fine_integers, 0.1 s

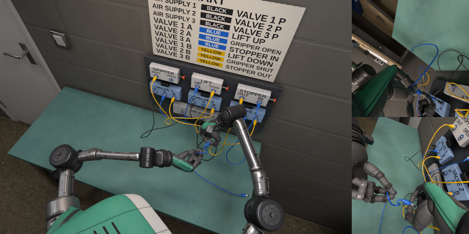R 572 -107 226, -27 -19 -94, 45 84 -30, 1, tips 17 35 106, 19 57 107, 6 45 63, -10 43 56, -22 41 51. L 516 -75 237, 88 -47 -8, 42 68 60, 0, tips 14 -43 125, 24 -48 125, 6 -49 125, -10 -43 56, -22 -41 51. Base. Camera 47 -154 1104, 56 21 -80, 34 -94 -1
57213,-10658,22601,-7450,-28037,3815,89,1708,3543,10602,1858,5727,10749,647,4538,6296,-1026,4259,5627,-2183,4138,5104,51590,-7458,23689,8916,13908,1161,0,1448,-4297,12452,2354,-4791,12486,606,-4857,12536,-998,-4318,5588,-2168,-4146,5073,0,0,0

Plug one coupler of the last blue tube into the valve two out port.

57219,-10665,22594,-7454,-28039,3816,0,1779,4363,10267,2057,4733,10145,648,4545,6297,-1061,4211,5585,-2132,4095,5168,51593,-7452,23674,8915,13909,1161,0,1629,-5580,12024,2134,-4142,12215,532,-4259,12269,-1010,-4345,5574,-2093,-4060,5147,0,-1,0
